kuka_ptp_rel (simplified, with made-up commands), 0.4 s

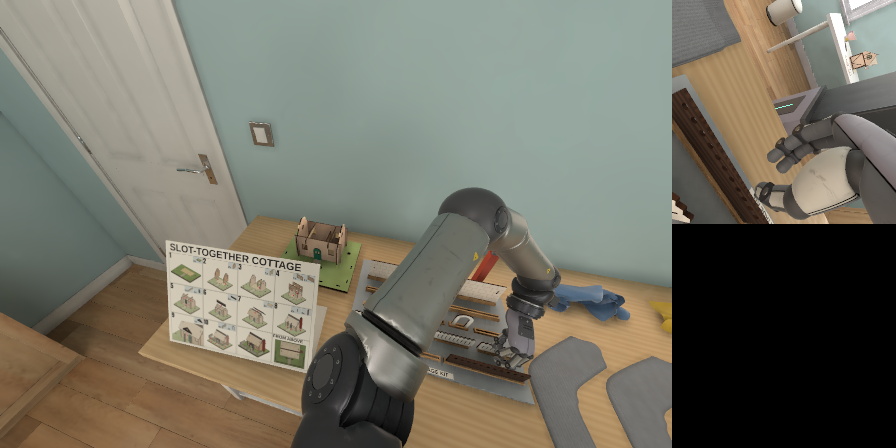R joints 40 125 11 81 8 -75 117, -238 -385 112, 26 3 -96, -7 100 1, 18, tips 13 24 105, 20 55 105, 6 55 105, -8 34 55. Torso joints 794. Base. Head -75 40. Camera 70 -84 677, 21 -74 -64, -96 -27 0

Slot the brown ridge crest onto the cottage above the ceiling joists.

PTP_REL {A1 5.69, A2 0.38, A3 -3.62, A4 -1.75, A5 0.39, A6 0.59, A7 1.14}
